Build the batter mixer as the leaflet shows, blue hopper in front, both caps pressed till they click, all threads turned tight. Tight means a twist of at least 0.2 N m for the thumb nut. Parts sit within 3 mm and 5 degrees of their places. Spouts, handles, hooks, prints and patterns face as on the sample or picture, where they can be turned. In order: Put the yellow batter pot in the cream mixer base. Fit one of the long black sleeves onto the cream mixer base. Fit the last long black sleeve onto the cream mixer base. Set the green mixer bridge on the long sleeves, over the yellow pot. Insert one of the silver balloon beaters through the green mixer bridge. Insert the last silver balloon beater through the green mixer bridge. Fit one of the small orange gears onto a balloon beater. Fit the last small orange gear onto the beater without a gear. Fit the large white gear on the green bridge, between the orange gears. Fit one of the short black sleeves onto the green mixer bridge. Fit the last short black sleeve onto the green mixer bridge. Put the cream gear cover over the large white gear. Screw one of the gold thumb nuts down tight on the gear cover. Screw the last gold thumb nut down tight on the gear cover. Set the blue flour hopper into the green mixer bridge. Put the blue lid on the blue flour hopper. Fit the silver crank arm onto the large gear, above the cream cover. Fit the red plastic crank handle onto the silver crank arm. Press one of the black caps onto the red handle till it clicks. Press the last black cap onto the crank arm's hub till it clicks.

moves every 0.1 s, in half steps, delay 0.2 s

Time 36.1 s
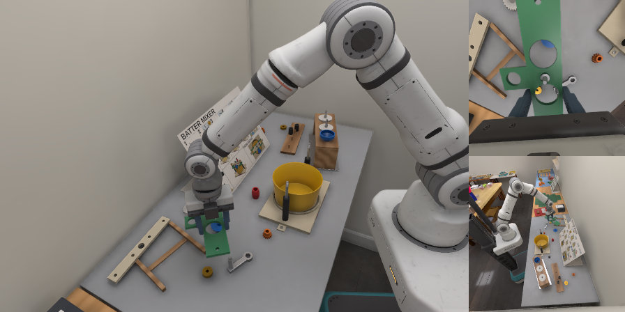C537 R487651382500600499591500542057e556530377

R585460556500414500500
R583462560500412500500
R582464561503412499500
R581466566503414499500
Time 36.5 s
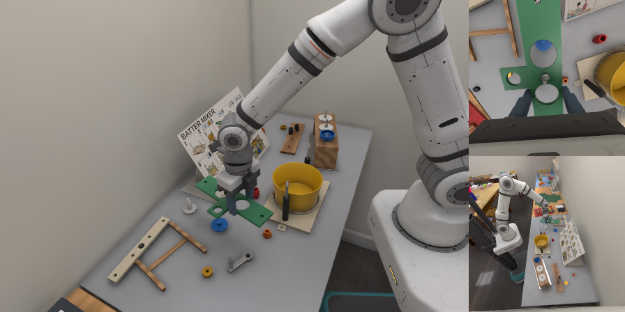C537 R505643394500600499548501588057e572521381

R580468570501414498500
R580470575500414500500
R579472579500414500500
R581476587502414501500
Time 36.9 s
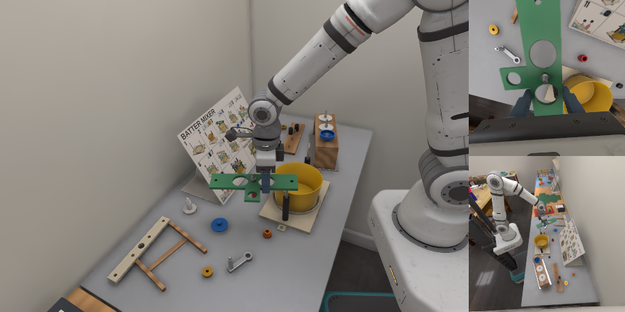C537 R520637407500600500493500600057e587516383

R582480596503414499500
R581492600501418498500
R575506596501426498500
R554526574500446500500
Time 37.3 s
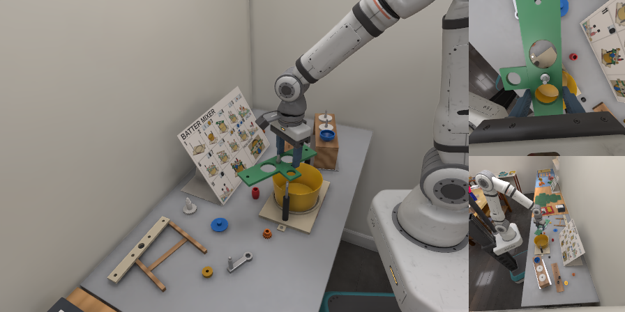C537 R540633428500600500430499571057e596514386

R531540546500464500500
R512536521500482500500
R503522507
R500508500
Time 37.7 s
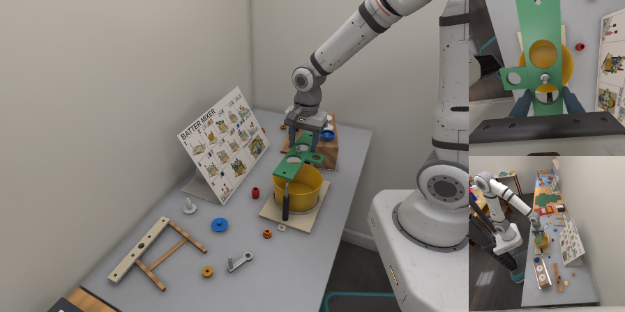C537 R548639439500600500412499547057e594515392

R500502500500500500500
hold
hold
hold
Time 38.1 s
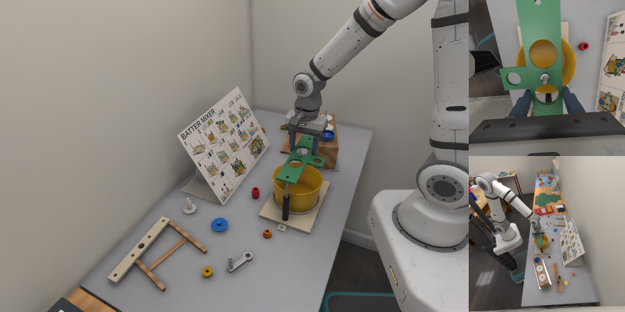C537 R548641439500600501412499547057e593516393

hold
hold
R498498499
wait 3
R500500500
R500504500
R500508500
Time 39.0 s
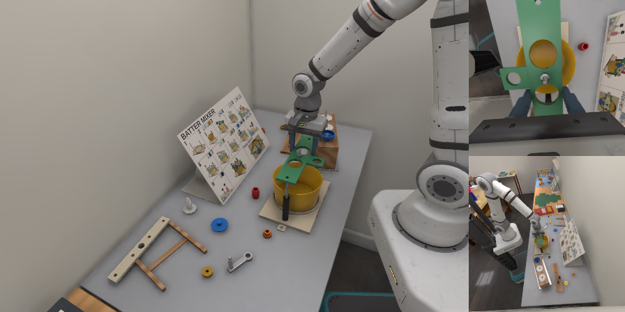C537 R547641439500600501412499547057e593516393

R503510499
R500510500501500503500
R500508500501500506500
R501508498503500507500
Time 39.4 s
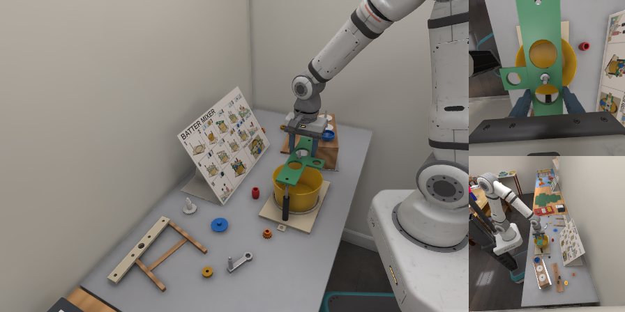C537 R547643439499600501412499547057e592516394

R500510500504500508500
R500508500506500509500
R503508499505500511500
R501508498502500508500
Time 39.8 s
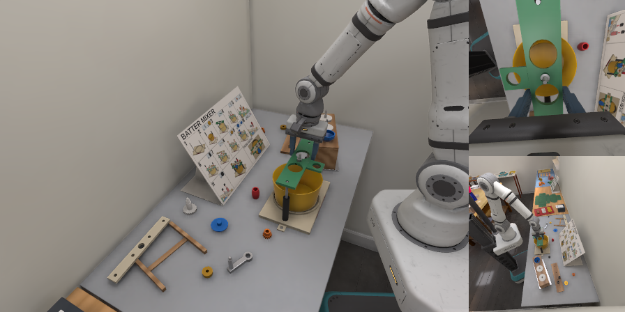C537 R548645439494600504412493547057e593516394

R501510498
R501510498500500500500
R500508500
R502506501
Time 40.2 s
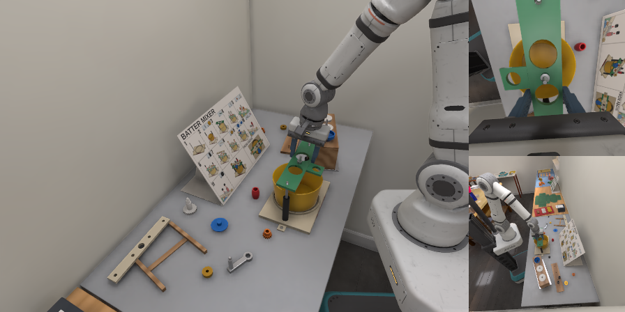C537 R548648439490599506412488547057e593516395

hold
hold
hold
R498506499494500491500
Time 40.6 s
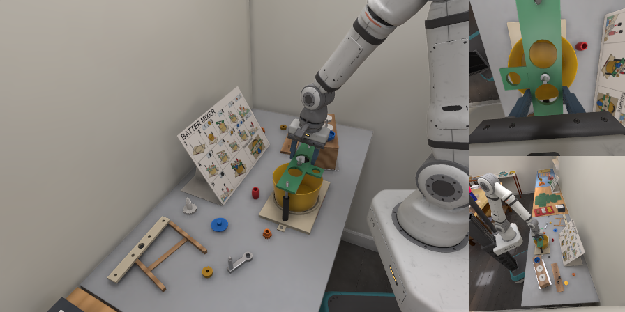C537 R548649439490599506412488547057e592516396

R498516499489500480500
R498530499491500484500
R498538499
R500536500
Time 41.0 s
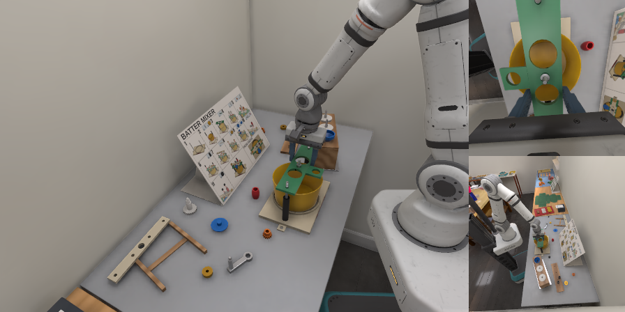C537 R548652439500600501412499547057e587519400

R500528500
R500516500
R502506501500500500512
hold
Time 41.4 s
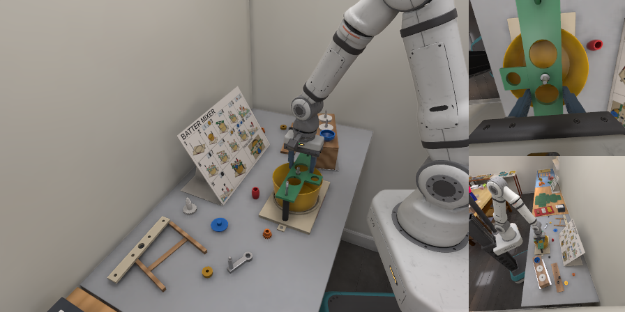C537 R548659439499600501412499547057e583522404

R500500500
hold
hold
hold
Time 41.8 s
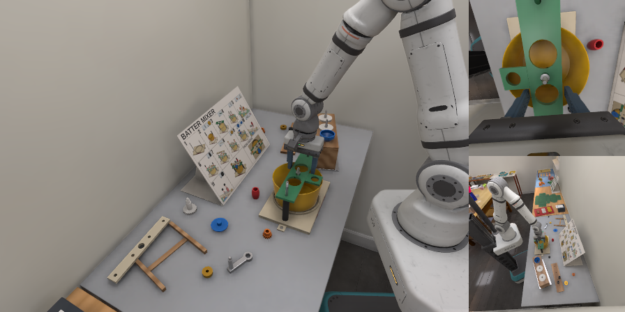C537 R548659439500600501412499547069e583522404

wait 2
R500470500
R504440508
R521424536500504500500
R540426572500506500460
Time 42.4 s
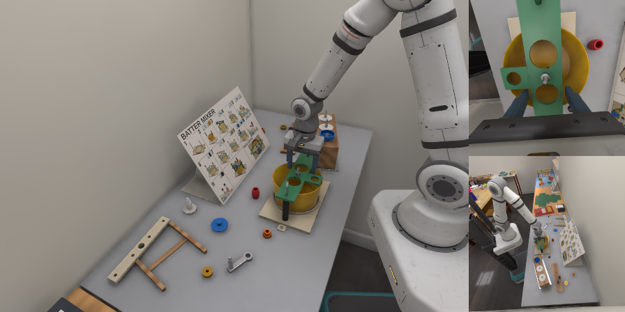C537 R548655440500600501412499547069e586519401

R555438596500508500460
R561452605500508500460
R565466610500508500460
R564476615499508497468
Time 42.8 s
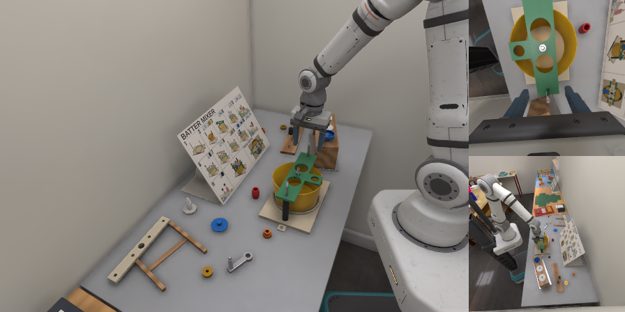C537 R558639458499600501414499552058e596517401

R566484616499510497500
R566492616501510498500
R567506614503508499500
R561520608501506498500
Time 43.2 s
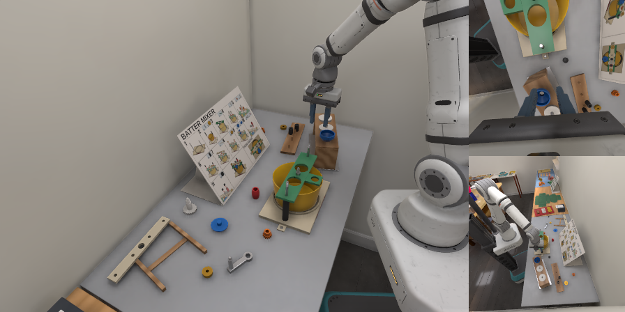C537 R571635479500600500418500557027e599521413

R543538578500506500500
R524548543
R510534517
hold
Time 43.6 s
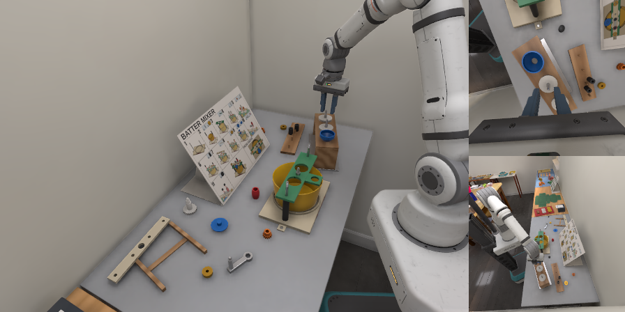C537 R582641499499600500421500561026e600528426

hold
R498500499
hold
hold
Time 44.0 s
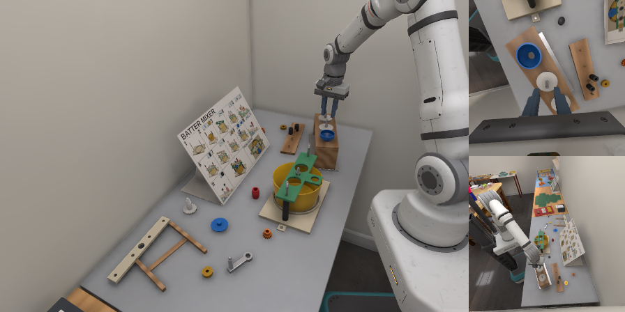C537 R583643499500600500420499561026e600529428

R500524500
R498548499
R498558499
R500548500500500500474
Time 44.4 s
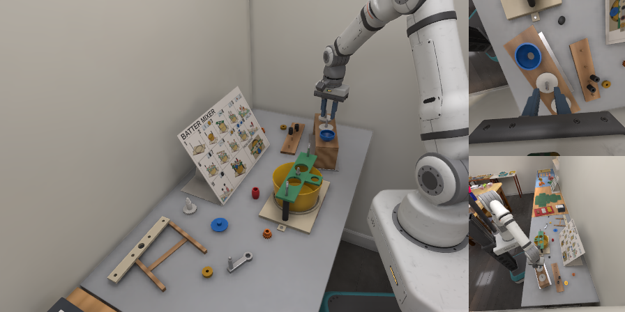C537 R582648499500600500420499561026e600530430

R500528500
R500510500
R500502500
hold
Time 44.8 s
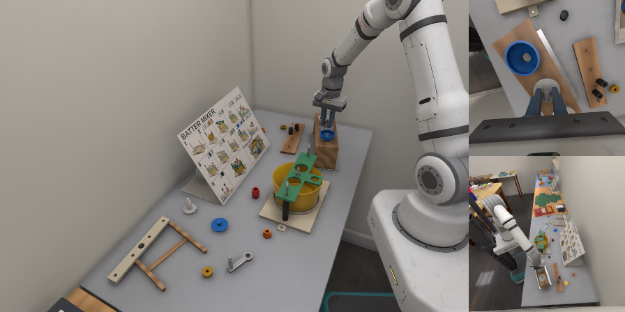C537 R582655499500600500420500561010e599533433

hold
R500500500
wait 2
R500470500
R500436500
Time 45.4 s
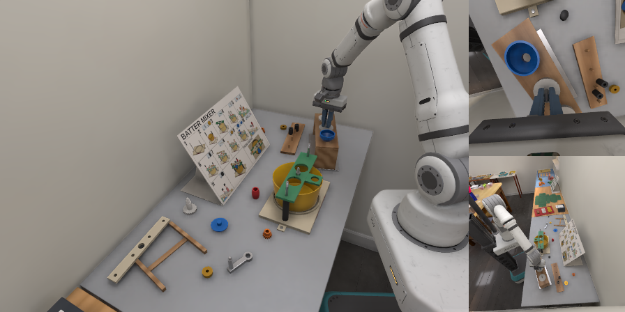C537 R582655500500600500420500561008e599533434

R500400500
R497382498
R490376486
R481382467
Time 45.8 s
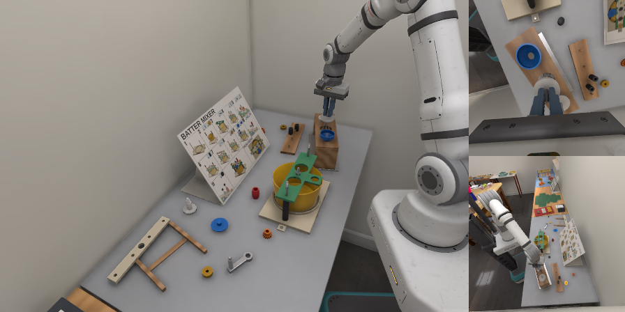C537 R582633499500600501420499561008e601526424

R465408434500498500500
R448438406500496500500
R438460389
R435472387497496501500
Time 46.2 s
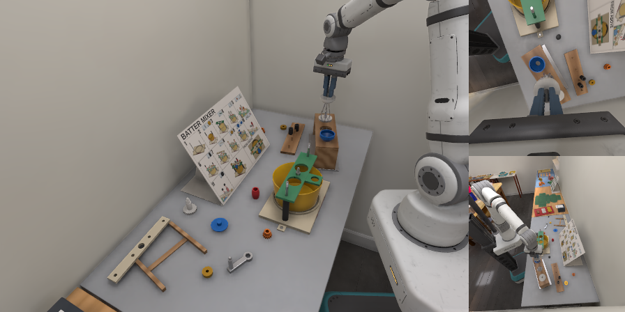C537 R575616486500600501420499559008e602518407

R436482385497496501500
R436488385499496502500
R434494384499496502500
R433498383499496502500
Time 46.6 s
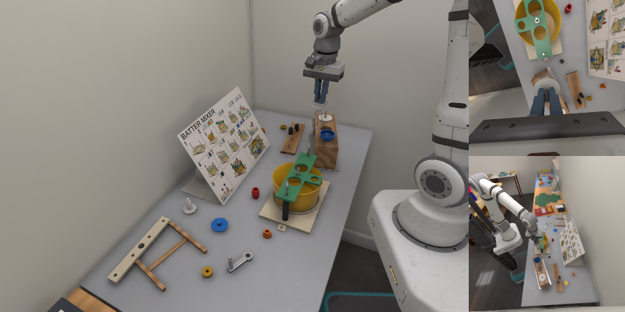C537 R560611459500600501418499557008e604513390

R433508383498496499500
R434516384
R438532389499498502500
R445548404499496502500
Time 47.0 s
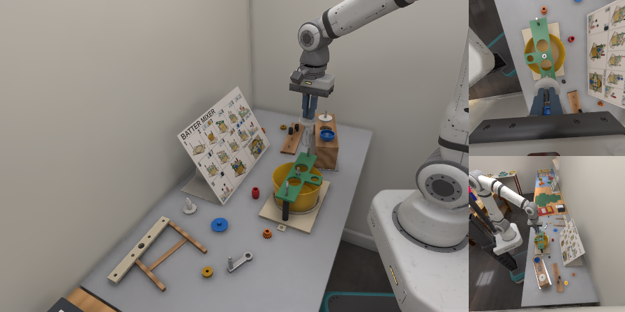C537 R546613434500600501416500555008e607512380

R466562437
R484564474
R496548495
R498526499
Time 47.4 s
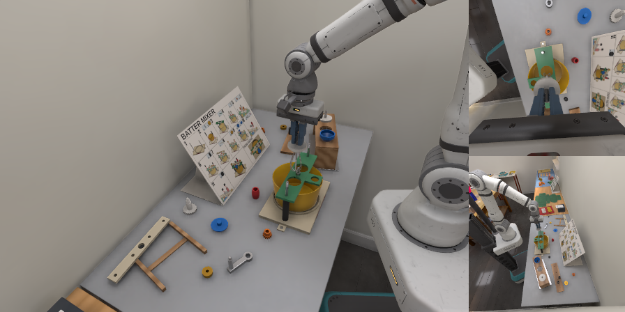C537 R539624423500600501416500554008e602512381

R500510500
R500504500
hold
hold
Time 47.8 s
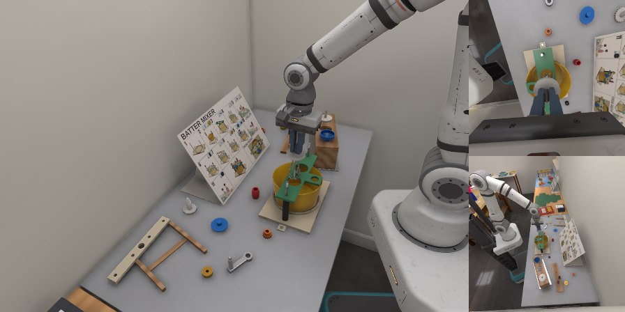C537 R539628423500600501416499554008e600513382

R500516500
R500534500
R500550500
R500556500
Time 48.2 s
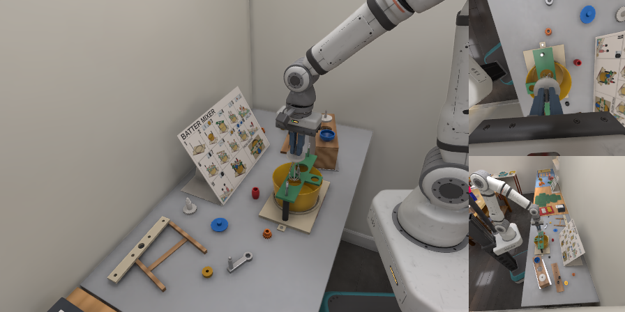C537 R539633423500600500416500554008e598513384

R500558500
R500558500
R500558500
R503554499
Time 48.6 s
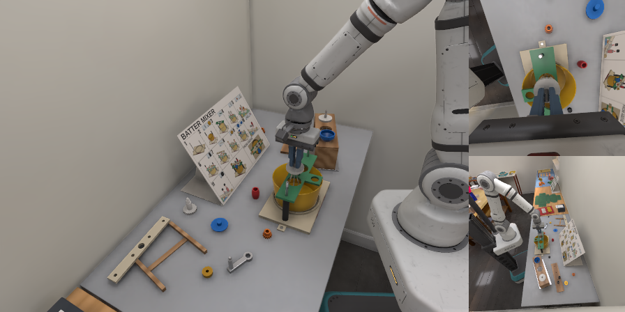C537 R539645423500600500416500554008e590516389

R500540500
R500524500
R501512498
R500506500500500500514
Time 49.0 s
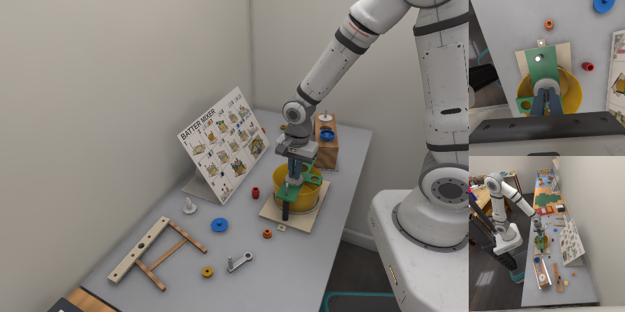C537 R539653423500600501416500554008e583518393

R500500500
hold
hold
hold
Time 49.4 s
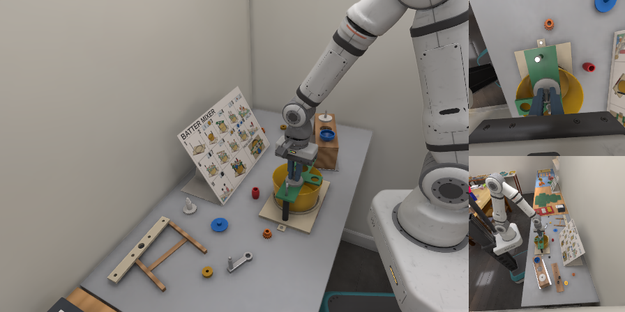C537 R539653423500600500416499554020e583519394

hold
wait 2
R500470500
R501442506
R516424533500502500500
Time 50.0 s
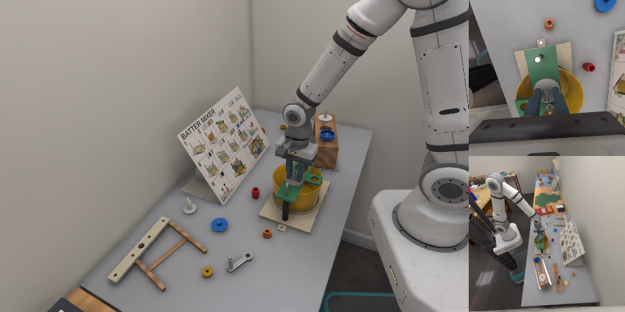C537 R539651423500600500416500554022e585518393

R532424563
R544436591500504500500
R552454604500504500500
R554468612500504500500
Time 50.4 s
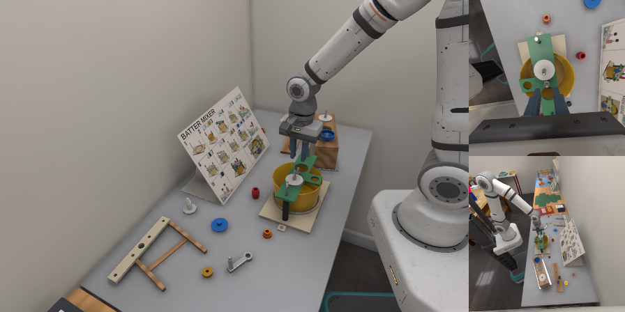C537 R547635438499600500417499555022e596514389

R554476615501504498504
R556484616501506498500
R558490616501506498500
R557494618501506498500
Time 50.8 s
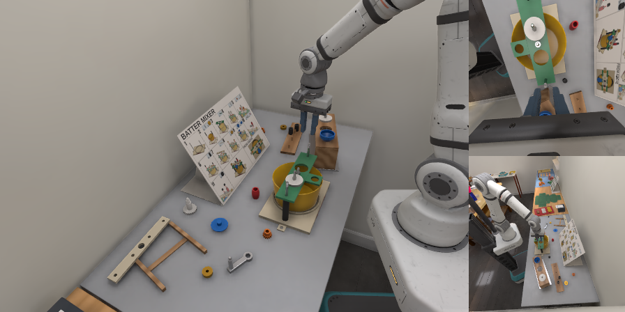C537 R558630462499600500419500558026e598516397

R557496618501506498500
R557502618
R557508618502504501500
R556514616502506501500
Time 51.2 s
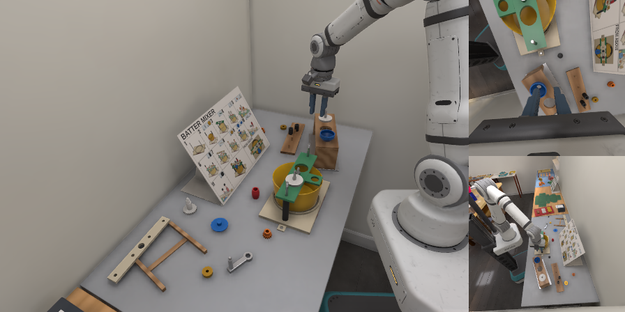C537 R569629484500600500421500561026e598520411

R555520614501506498500
R553534610501504498500
R547546601
R533556572503502499500
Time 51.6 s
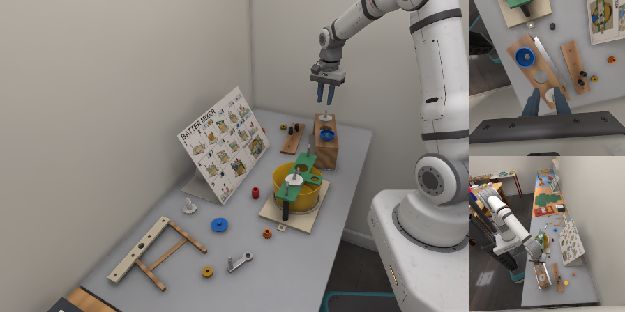C537 R581633508500600500423500564026e600530429

R518556537
R505536513501502498500
hold
hold
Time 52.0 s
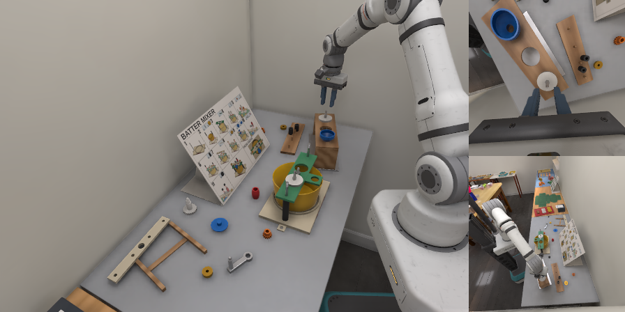C537 R586643518500600500424500565026e601537439

hold
R498526499
R498550499
R498558499
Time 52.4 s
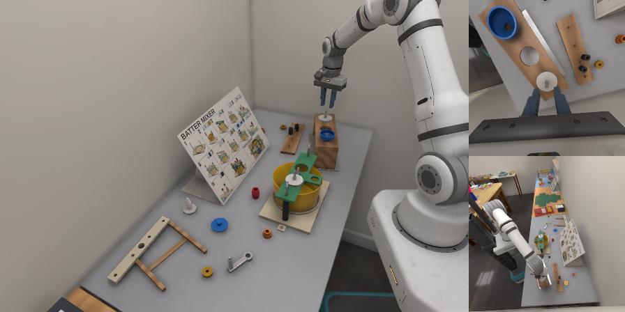C537 R586646518500600500424500565026e601538440

R500546500502500501474
R501528498
R500510500
R500502500
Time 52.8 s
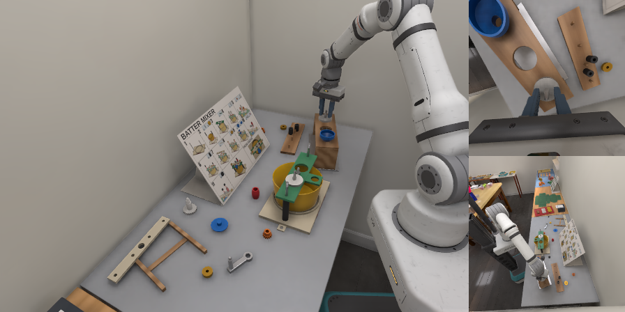C537 R586655518500600501424499565016e600542443

hold
hold
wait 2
R500472500
R500440500
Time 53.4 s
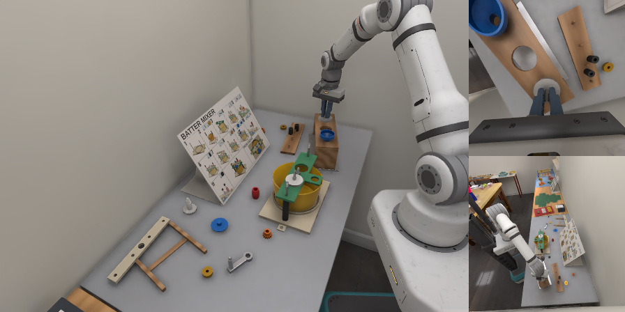C537 R586655518500600501424499565009e600542444

R498404499
R498386499
R498374499
R497376491
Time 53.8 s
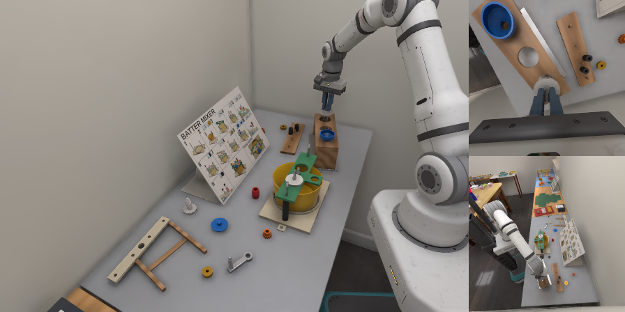C537 R586640518500600501424499565009e601535436

R484386467
R470404438
R457428412500498500500
R450450397
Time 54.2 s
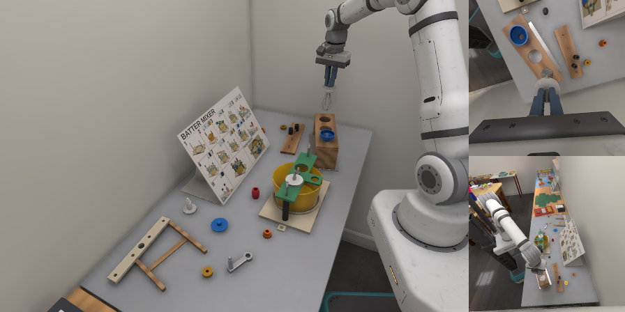C537 R584615513500600501424499565009e602526424

R445470389497498501500
R445484386497498501500
R445494386
R444502384500498500500
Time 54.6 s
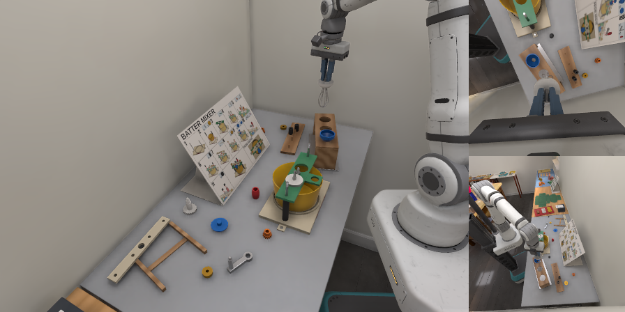C537 R573605491500600501423499564009e602517405

R444512384
R443518385
R445528389497498501500
R447536390
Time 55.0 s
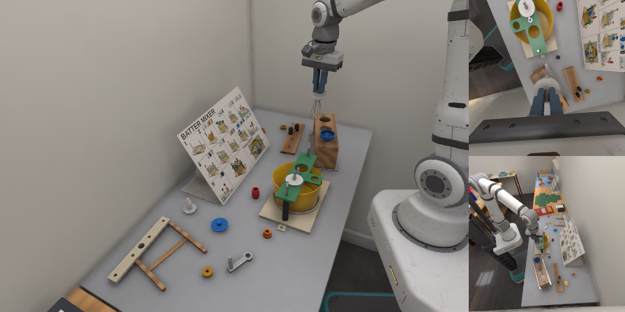C537 R559607463500600502423499563009e604513389

R451552398
R458564413499498502500
R473570447
R488564479
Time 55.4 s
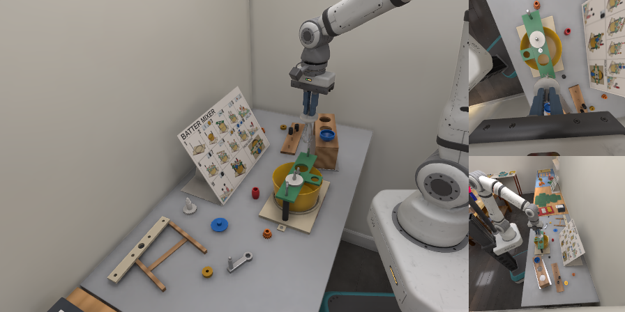C537 R550615444500600501422499562009e604512383

R496546495
R498526499
R500510500
hold
